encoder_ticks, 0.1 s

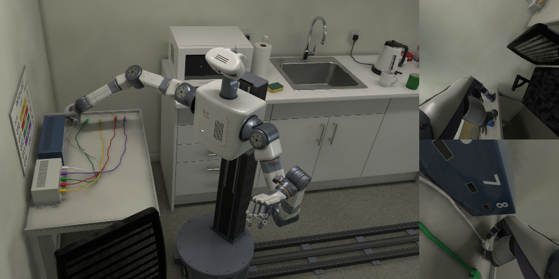R joints 37 86 -73 56 49 -43 46, 303 -879 16, -44 -34 -83, 62 -79 0, 14, tips 15 26 125, 16 67 125, 6 44 75, -10 40 66, -21 39 59. L joints 6 32 56 134 70 -97 -43, 400 451 277, 58 22 -78, -73 56 -39, 15, tips 15 -26 124, 15 -69 125, 6 -44 74, -10 -41 66, -22 -39 59. Torso joints 659. Base. Camera 1280 930 1303, -63 -52 -57, -68 73 8
2469,3028,1215,2691,2602,1561,2566,14,15,26,125,16,67,125,6,44,75,-10,40,66,-21,39,59,2111,2408,2687,3577,2845,949,1559,15,15,-26,124,15,-69,125,6,-44,74,-10,-41,66,-22,-39,59,659,0,0,2048

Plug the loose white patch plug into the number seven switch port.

2465,3018,1213,2677,2602,1568,2568,14,15,26,125,15,67,125,6,44,75,-10,40,66,-20,39,59,2112,2409,2685,3578,2845,949,1561,15,15,-26,124,15,-69,125,6,-44,74,-10,-41,66,-21,-39,59,659,0,0,2048
